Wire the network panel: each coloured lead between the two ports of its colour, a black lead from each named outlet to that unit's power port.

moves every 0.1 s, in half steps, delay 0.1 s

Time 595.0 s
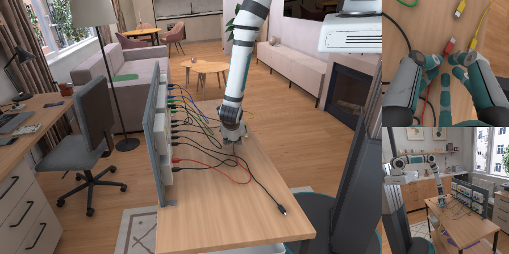C529 R536640471515579560586519453025t500480646i520494647m512517647r488517647l481494646e556494441

R510528536500498500500
R508528524
R506524517
R505518510
hold
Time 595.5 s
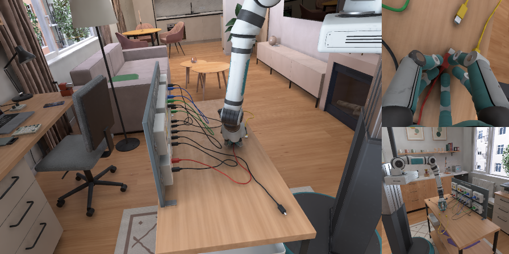C529 R538647478514579560587519454024t500480646i520494647m512517647r489516646l481494646e555500446

hold
Rt500501500i498501500m498498500r499499501l499501501
Rt500505500i495502500m496495500r501497501l503502501
Rr501497501
R504504501t500503500i498501500m499498499r500499500l501501501
Rt500503499i495501498m496495497r502496498l504502498
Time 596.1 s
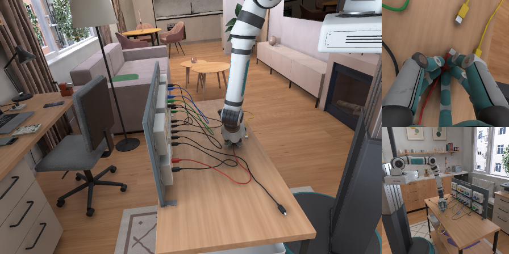C529 R538648478514579560587519454016t500484646i516495647m509513647r491513647l485495646e554501446

Rt500503499i495501498m497495497r502495498l504502498
Ri495501498
R502500501
R502498501i498501499m498498499r502497498
R502496501t500502499
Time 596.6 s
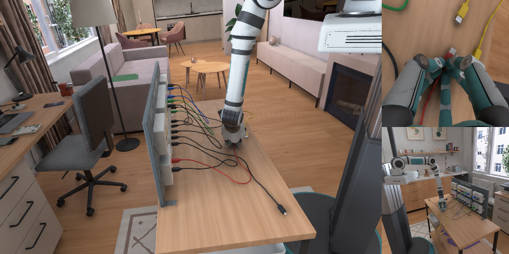C529 R538648478514579560587519454010t500486646i512496645m507509645r493512646l487494646e554501446

R502494501
R502490501m498498499r501496499
R502486501
R502482501
R502476501i498501499l503502498
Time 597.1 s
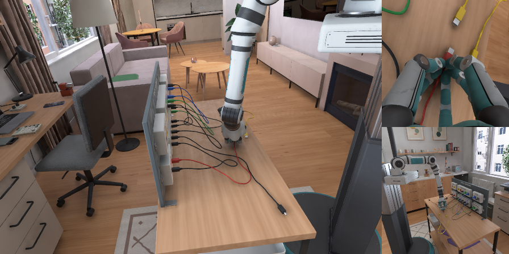C529 R538645478514579560587519454009t500487646i511496645m507509645r493511646l487494646e554498446

R502472501
R502470501
R502482501
hold
hold
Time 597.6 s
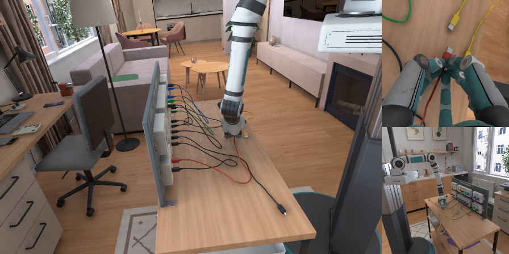C529 R538639478514579560587519454009t500487646i511496645m507509645r493511646l488494645e555492447

hold
R507480498
R512458496500496500500
R513442494502486501500
R513436492504476501500
R510436489504468501500
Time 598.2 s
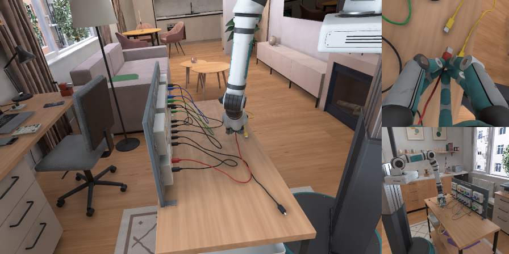C529 R540631478511579561589519459009t500487646i511496645m507509645r493511646l488494645e556484445

R508442490504464499500
R505448491504464499500
R503452491506464502500
R499458491506464502500
R496462492504464499500
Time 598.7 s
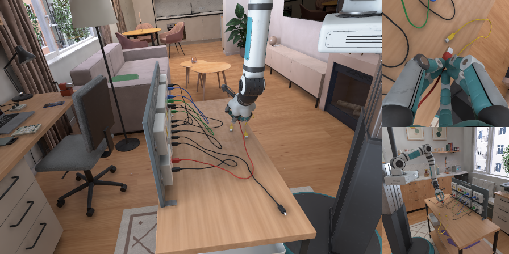C529 R540615475490576564597521491009t500487646i511496645m506509645r493511646l488494645e563468440

R494466494504464499500
R492468493506464502500
R489470494506464502500
R486472493504464501500
R483476494504464501500
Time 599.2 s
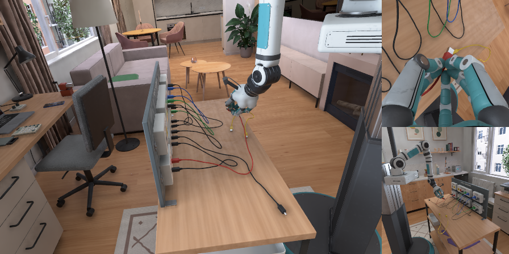C529 R537605472468573560594521525009t500487646i511496645m506509645r493511646l488494645e567459438

R482480496504464501500
R478482496504464501500
R475482497506464502500
R474484497506464502500
R470486495504464501500
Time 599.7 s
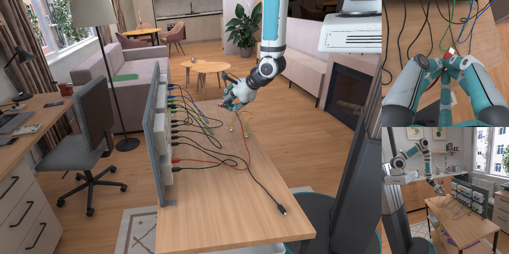C529 R530599470448571548580520556009t500487646i511496645m506509645r493511646l488494645e569454442

R467488497504464501500
R465490498504464501500
R460492498504462501500
R456492499504462501500
R451494499504464501500
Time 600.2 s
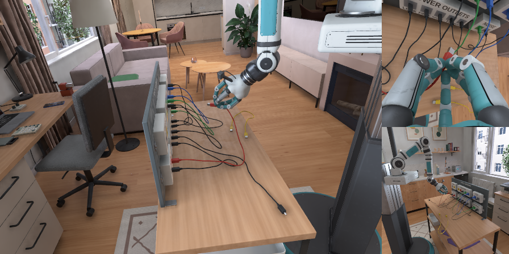C529 R521596469435569533559518579009t500487646i511496645m506509645r493511646l488494645e568452451

R447496500504464501500
R441500500504464501500
R432502499504468501500
R424504498502480501500
R420504498
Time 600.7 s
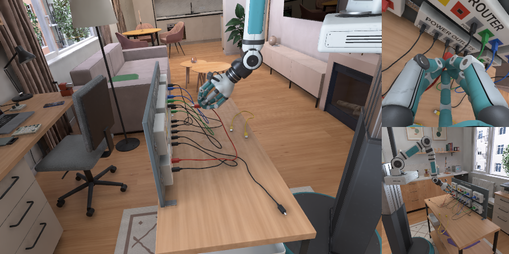C529 R503595468427567510526514596009t500487646i511496645m506509645r493511646l488494645e566453462

R427504497
R441504498
R456502499
R468502499
R485502499
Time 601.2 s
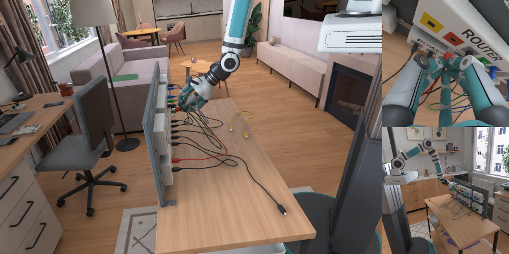C529 R484596467427567508523514596009t500487646i511496645m506509645r493511646l488494645e563458463

hold
hold
hold
hold
R500500500506496500500
R498502499513492500500
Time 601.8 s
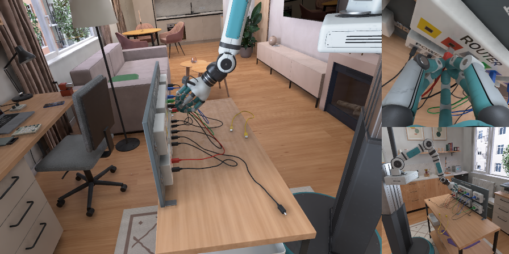C529 R482596467426567508523514596009t500487646i511496645m506509645r493511646l488494645e563459463

R496502499515490501500
R496502499515490501500
hold
hold
hold
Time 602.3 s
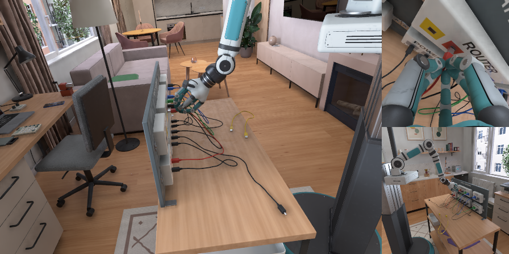C529 R480596466426566510516503599009t500487646i511496645m506509645r493511646l488494645e562460462

hold
R501500503
R501500504
R499500502
R499500502
R500500500
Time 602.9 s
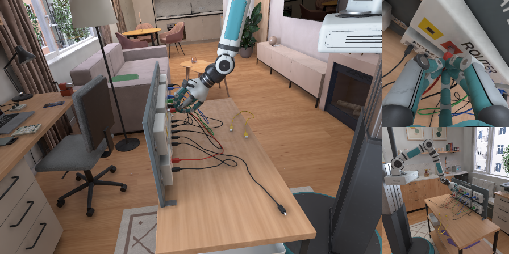C529 R480596467426566510516503599009t500487646i511496645m506509645r493511646l488494645e562460462

hold
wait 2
R499500502
R496500501499500502500
R497500501493498512500
R499498504485496522500r502497498
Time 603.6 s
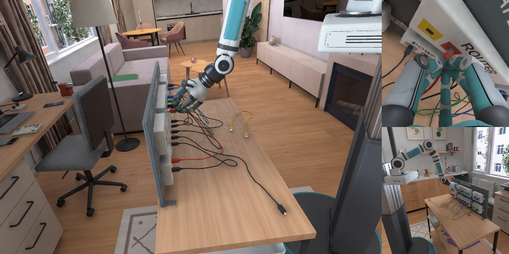C529 R479596467426566510516503599009t500487646i511496645m506509645r493511646l487494645e562461462

R501498504480494527500
R503500503479494529500
R504500501481494529500
R501500503482496525500
R497500501488498517500
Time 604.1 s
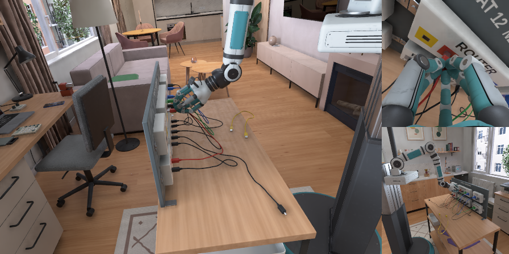C529 R479595467412547497509522597009t500487646i511496645m506509645r493511646l487494645e559468468

R492500499
R490498498
R487498500
R487498500
R485498499
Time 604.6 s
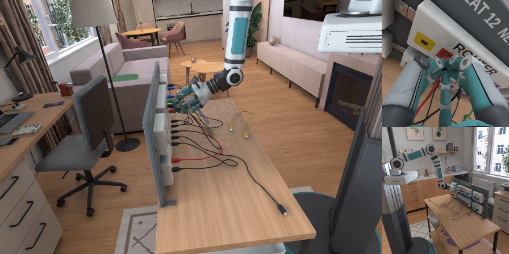C529 R478595467409541494506528596009t500487646i511496645m506509645r493511646l487494645e558471470

R481496499
R479496499
R477496498
R477496500m499498499
R483496500
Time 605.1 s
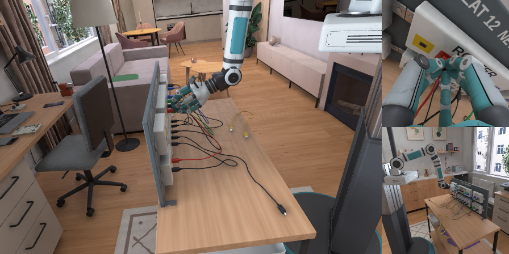C529 R477595467409541494506528596009t500487646i511496645m506509645r492511645l487494645e558472469

Rl503503499
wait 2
R487498500
R491498501
R496500501
R499500502
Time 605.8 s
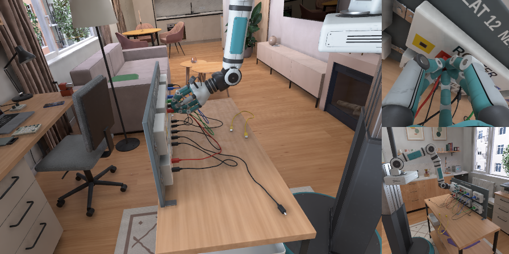C529 R477595467409542494506528596009t500487645i511496645m506509645r493512646l487495645e558471469

R504500501
R508500503
R510498502t500499500i501500500m500501500r500498499l500501500
R510494502t500495501i505499501m503505501r497503500l496500501
R508492501t500493501i508498501m505507501r495505501l493499501
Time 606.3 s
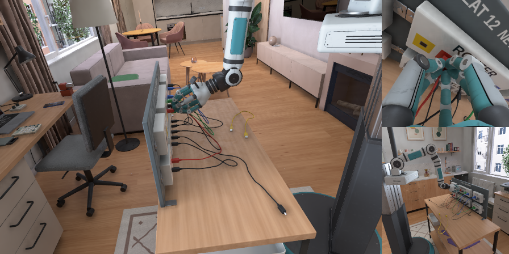C529 R477595467409541494506528596009t500487646i511496645m507509645r493511646l488495645e558471469

R508492501t500494501i507498501m505507501r496506501
R510486502
R516480502
R531474503
R543472505l499500500
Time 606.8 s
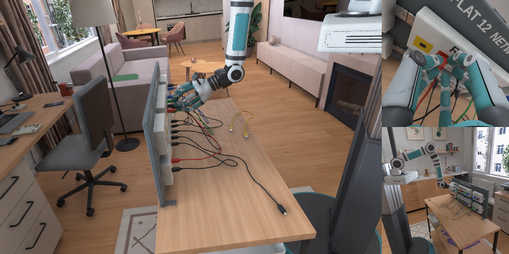C529 R480591467409541494506528596024t500480647i519494646m512517646r488516646l481494646e559467470

R551472506
R556474503
R554482503
R544488503
R524494504
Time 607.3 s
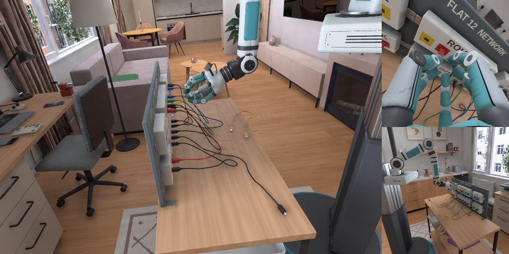C529 R493584468409541494506528596025t500480647i519494646m512517646r488517646l481494646e563459471

R509500503
R504502501
hold
R506498500500498500500
R524490494503492499500
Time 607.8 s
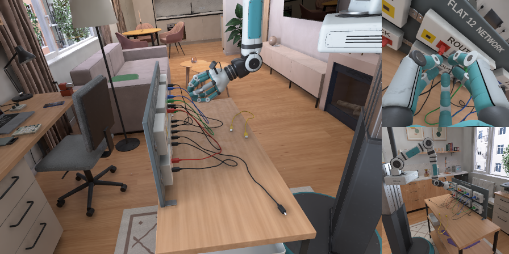C529 R496583468409541494506528596025t500480647i519494646m512517646r488517646l481494646e564458471

R542482483505484498500
R558490464508468495500
R566506447512452491500
R566522435512448490500
R566534428512448490500
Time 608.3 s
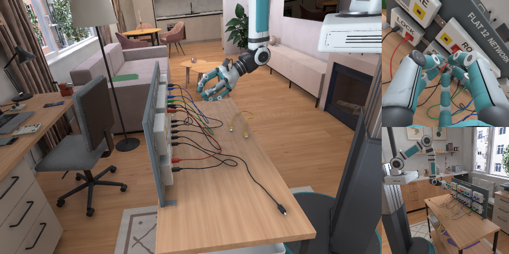C529 R505581462413545480489523597025t500480647i519494646m512517646r488517646l481494646e567453474

R564542423512450490500
R562546423512450490500
R558548423512452491500
R557552425512454491500
R555554424512454491500
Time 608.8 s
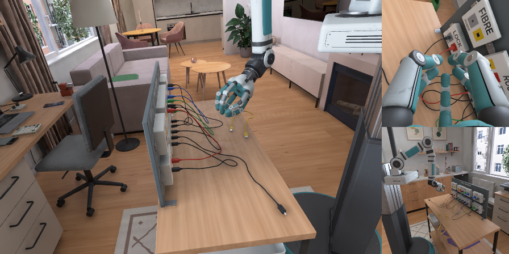C529 R523591441434556450448515584025t500480647i519494646m512517646r488517646l481494646e565456472

R553554424512454490500
R553556425512456490500
R552558427510456491500
R549562429510456491500
R547564430512456491500
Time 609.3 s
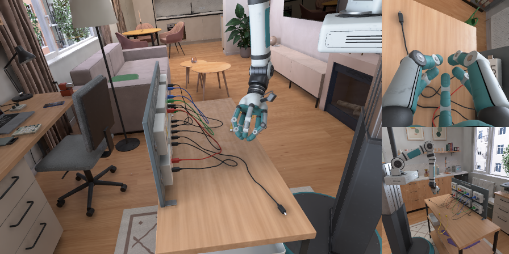C529 R539608417468568434416513554025t500480647i519494646m512517646r488517646l481494646e560465459

R547566430512454491500
R544570433512454491500
R538572443512456491500
R530570453512460491500
R522564470508474495500
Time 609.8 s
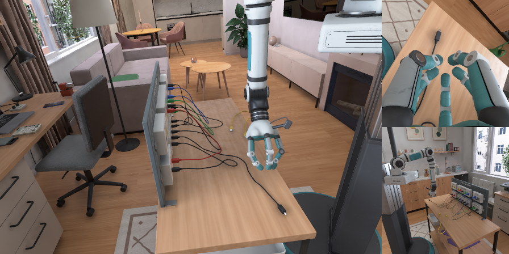C529 R551627398503577436403517516025t500480647i519494646m512517646r488517646l481494646e558479441

R514552484503488497500
R508530495
R503510499500498500500
hold
hold
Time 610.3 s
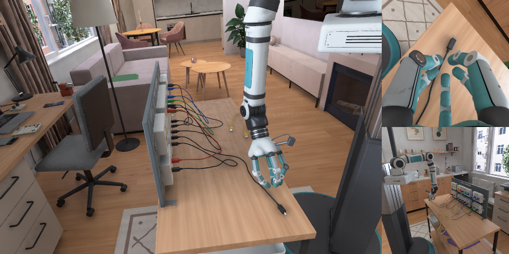C529 R554638394513579440402519503025t500480647i519494646m512517646r488517646l481494646e558489436

R504506484
R508514467499498502500
R509522457499496502500
R509526457500494500500
R507528464
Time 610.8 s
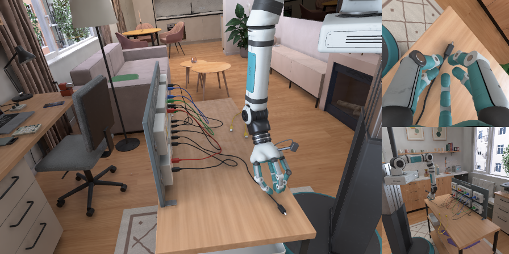C529 R555641388514579440402519502025t500480647i519494646m512517646r488517646l481494646e560492431

R508528473499496502500
R506524483
R503518491
R503510497
hold
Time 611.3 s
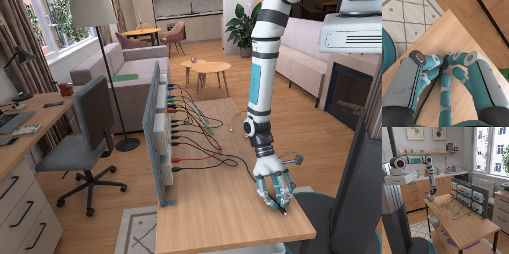C529 R556647381516579441402518498024t500480647i519494646m512517646r489516646l482494646e562499426

Rr498501501
Rt500502500i499500500m499499500r499500501l499500501
Rt500505500i496501500m497496500r501497501l502501501
Rt500505500
R502504501t500504500i496502500m497496500r501497501l502501501
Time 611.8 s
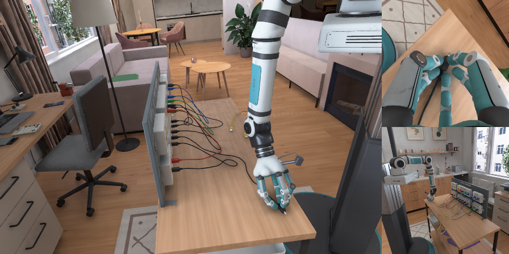C529 R557648381516579441402518499021t500482647i519494646m511516647r490515646l483494646e562499425

Rt500502499i498501499m499498499r500498499l500501500
Rt500502498i497501498m498498498r500498498l501502499
Rt500504498i496501498m497496498r501496498l503503498
R502500501t500503499
R502498501m499498499
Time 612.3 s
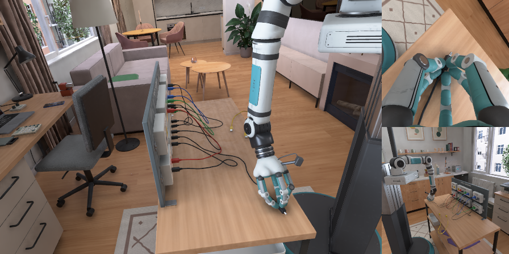C529 R557648381516579441402518499012t500487645i514496645m508511645r492513645l486494645e562499426

R502494501
R502492501l502502499
R502490501
R504488501
R504482501
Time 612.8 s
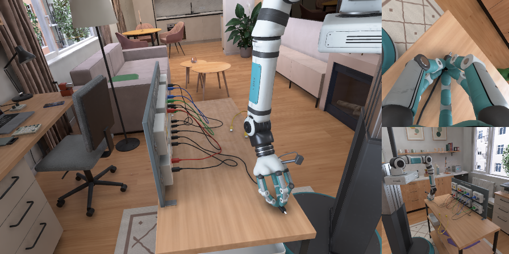C529 R556647381516579440402518499010t500488645i512496645m507510644r493512646l487494645e562497426

R502478501
R502472501
R502472501
R502482501
R502494501
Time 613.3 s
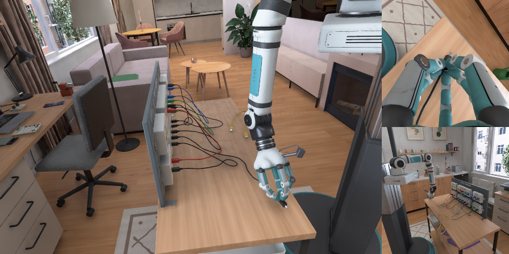C529 R557640381515579440402518499010t500488645i512496645m507510644r493512646l487494645e562491426

hold
hold
R500484513
R496464524500502500500
R488448534500514500500
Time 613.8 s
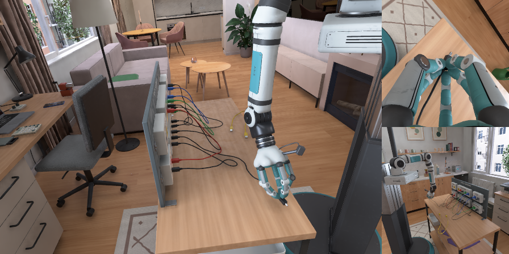C529 R556637382516579441402518499010t500488645i512496645m507510644r493512646l487494645e562489427

R484442539498526499500
R481442540497534501500
R480446537497538501500
R477450534497538501500
R476454532497538503500
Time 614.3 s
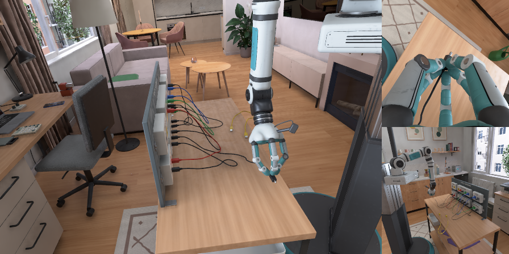C529 R551622391500578437404518523010t500488645i512496645m507510644r493512646l487494645e562473435

R475460529497538503500
R473462526497538501500
R474464525497538501500
R472468524499536502500
R470472523499536502500
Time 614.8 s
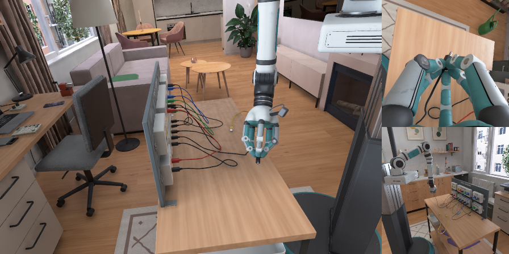C529 R542610399476576440418518555010t500488645i512496645m507510644r493512646l487494645e565462440

R469472521497538503500
R470474519497538503500
R468476518497538503500
R466478517497538501500
R465478515499538502500
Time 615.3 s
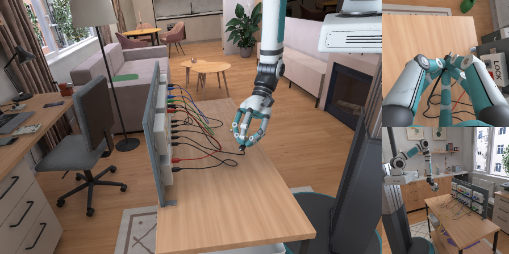C529 R533603405455574450442518579010t500488645i512496645m507510644r493512646l487494645e569456440

R465480513499538502500
R464482512497538503500
R459486513497538503500
R457488512499538502500
R454488509499538502500
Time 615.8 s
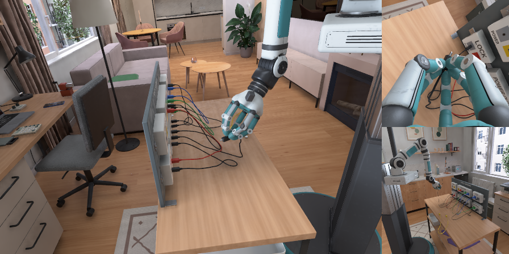C529 R521597410440573467473520594010t500488645i512496645m507510644r493512646l487494645e573452436

R452488508497538501500
R448490509497538503500
R442492507499536504500
R430496504499526502500
R422498504500514500500
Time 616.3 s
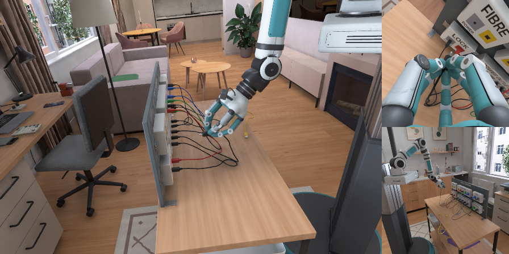C529 R506594412431571489507522597010t500488645i512496645m507510644r493512646l487494645e574453431

R427500503500506500500
R438500501
R453502500
R467502498
R485502499
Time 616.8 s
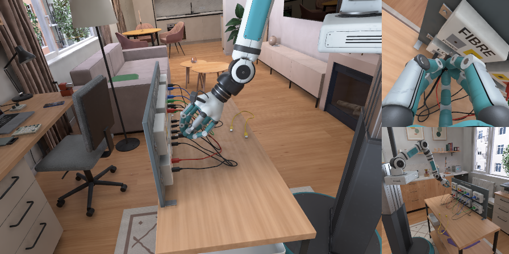C529 R489594413430571494514522597010t500488645i512496645m507510644r493512646l487494645e570458434

R497500501
hold
hold
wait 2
R497500501501502496500
R492500499501502492500
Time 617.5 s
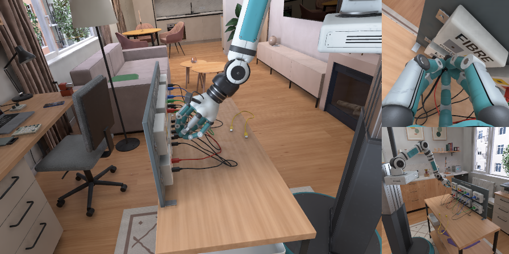C529 R485595412430571494514522597010t500488645i512496645m507510644r493512646l487494645e569459434

R488500498502502490500
R489500500502502490500
R494502500
R496504501
R496506501
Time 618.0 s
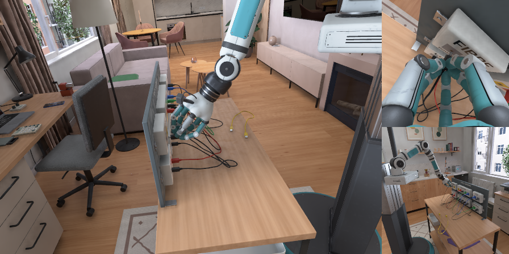C529 R482595412436577496517520597010t500488645i512496645m507510644r493512646l487494645e569459434

R496506501
R497506501
R497502503
hold
R497500501
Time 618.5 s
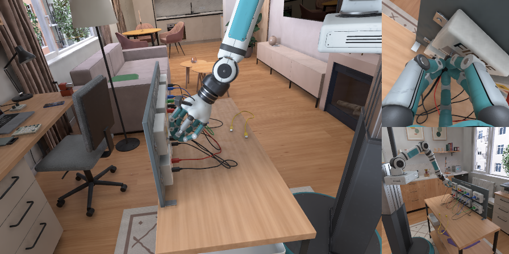C529 R481596412436577496517520597010t500488645i512496645m507510644r492513646l486495645e568461434

hold
hold
hold
R501498503500500513500
R503498503499500525500
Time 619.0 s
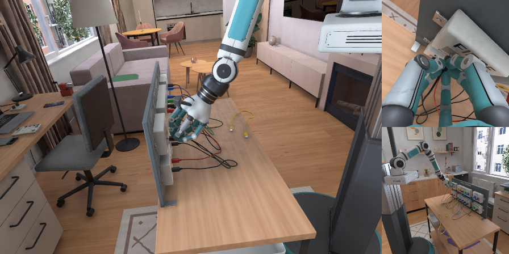C529 R481596412436577496517520597010t500488645i512496645m507510644r492513646l486495645e568461434

R502498501497500531500
R503498499497500533500
R503498499497500533500r502496498
R500496500497500533500
R498496499497500533500
